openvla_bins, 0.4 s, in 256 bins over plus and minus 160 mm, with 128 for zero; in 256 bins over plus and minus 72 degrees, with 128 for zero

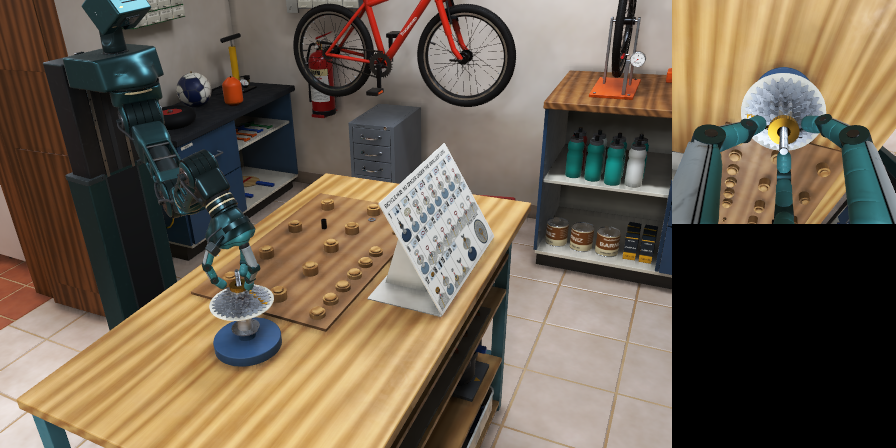R -207 114 1316, 7 89 45, -74 -26 62, 49, tips 0 -33 153, 28 16 153, -28 16 153. Base. Camera 849, -7 -89 -45

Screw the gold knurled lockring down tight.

128 128 128 124 69 99 82 128 129 128 128 128 128 128 128 128 128 128 128
